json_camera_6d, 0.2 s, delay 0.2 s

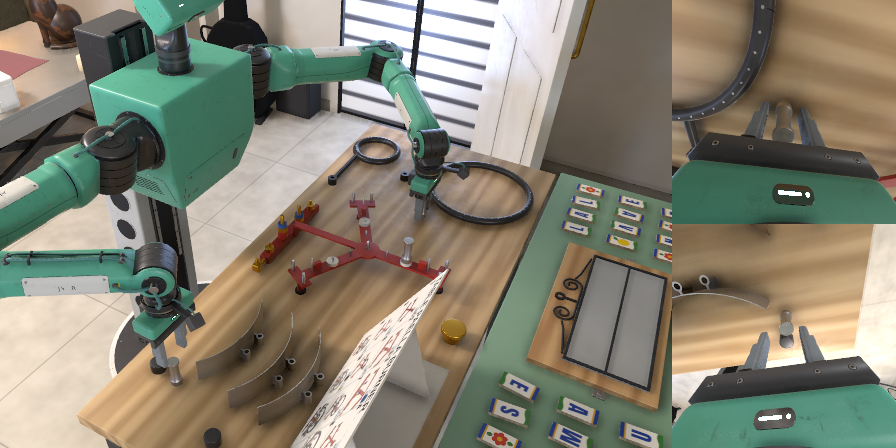R -311 240 1162, -3 78 62, -48 53 -70, 44. L 232 -37 1653, -3 78 62, -47 54 -70, 44. Base. Camera 1006, 3 -78 -62
{"right": {"position": [-0.311, 0.240, 1.162], "rotation": [0.878, 0.319, -0.357, -0.478, 0.532, -0.699], "gripper": 0.044}, "left": {"position": [0.232, -0.037, 1.653], "rotation": [0.881, 0.313, -0.355, -0.472, 0.539, -0.698], "gripper": 0.044}, "base": [0.000, 0.000, 0.000]}

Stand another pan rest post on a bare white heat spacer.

{"right": {"position": [-0.311, 0.240, 1.162], "rotation": [0.878, 0.320, -0.357, -0.478, 0.532, -0.699], "gripper": 0.044}, "left": {"position": [0.233, -0.036, 1.652], "rotation": [0.881, 0.313, -0.355, -0.472, 0.538, -0.698], "gripper": 0.004}, "base": [0.000, 0.000, 0.000]}
